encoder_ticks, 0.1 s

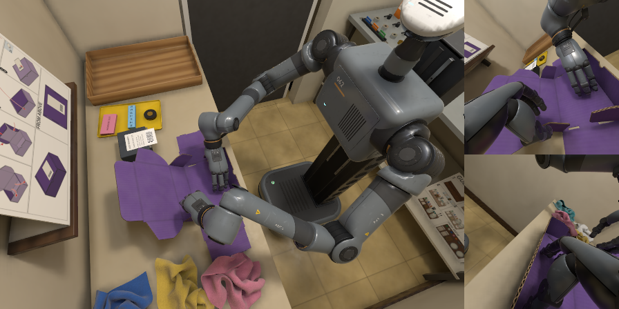R joints 29 27 -32 105 62 -78 -44, 526 -25 16, 11 2 -99, 0 100 2, 96, tips 17 -11 122, 28 100 125, 6 108 124, -18 107 121. L joints 38 31 -17 96 63 -83 -31, 628 126 118, 9 -2 -100, -40 92 -5, 31, tips 17 -23 124, 26 -71 125, 6 -71 125, -15 -71 121. Torso joints 607. Base. Camera 617 345 857, -17 -46 -87, -96 29 4
2372,2354,1682,3239,2756,1157,1553,96,17,-11,122,28,100,125,6,108,124,-18,107,121,2475,2396,1852,3145,2761,1102,1696,31,17,-23,124,26,-71,125,6,-71,125,-15,-71,121,607,0,0,2048

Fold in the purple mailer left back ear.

2367,2352,1677,3228,2754,1165,1546,96,20,-8,122,29,107,123,6,107,124,-18,107,121,2524,2399,1845,3072,2828,1066,1587,31,17,-23,124,26,-70,125,6,-71,125,-15,-70,121,607,0,0,2048
